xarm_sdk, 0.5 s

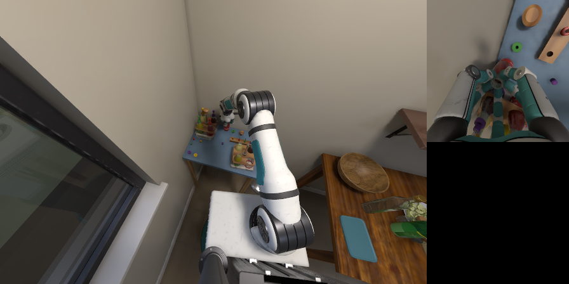R 760 166 122, 34 -7 -94, -62 74 -28, 21, tips 0 -19 145, 17 -5 145, 11 15 145, -10 15 145, -18 -5 145. Base. Camera 15 196 945, 55 6 -83, 10 -99 0
arm.set_servo_cartesian([759.5, 166.1, 122.3, -163.6, 11.9, -136.5])
arm.set_gripper_position(113)
arm.move_thumb(0.0, -18.6, 145.2)
arm.move_index(16.9, -5.5, 145.2)
arm.move_middle(11.4, 15.0, 145.2)
arm.move_ring(-10.3, 14.9, 145.4)
arm.move_little(-18.0, -5.3, 145.5)
base.move(0.0, 0.0, 0.0)

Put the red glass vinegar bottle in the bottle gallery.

arm.set_servo_cartesian([697.6, 131.1, 206.0, -164.6, 11.4, -144.1])
arm.set_gripper_position(29)
arm.move_thumb(0.0, -8.2, 138.9)
arm.move_index(1.5, -0.5, 135.8)
arm.move_middle(1.1, 1.6, 136.1)
arm.move_ring(-1.2, 0.6, 135.3)
arm.move_little(-1.7, -1.3, 135.2)
base.move(0.0, 0.1, 0.0)
